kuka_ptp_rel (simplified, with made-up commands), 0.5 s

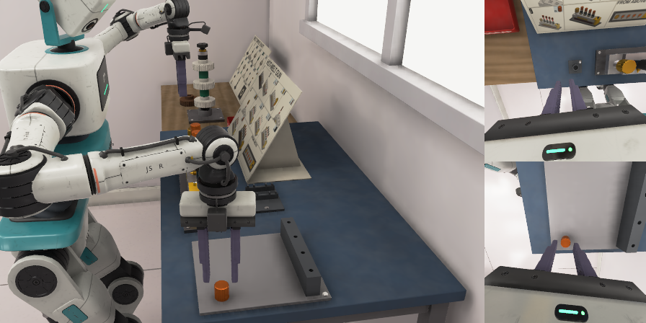R joints 125 89 -122 102 91 -92 -66, 372 -502 57, 0 0 -100, 98 -18 0, 41. L joints 113 66 -88 121 -70 105 -119, 353 284 180, 0 0 -100, 7 -100 0, 21. Torso joints 332. Base. Camera 294 -1216 627, 15 89 -43, 99 -17 -1

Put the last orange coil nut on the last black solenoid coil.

R: PTP_REL {A1 -2.12, A2 0.03, A3 -0.98, A4 0.14, A5 -0.72, A6 3.01, A7 0.11}
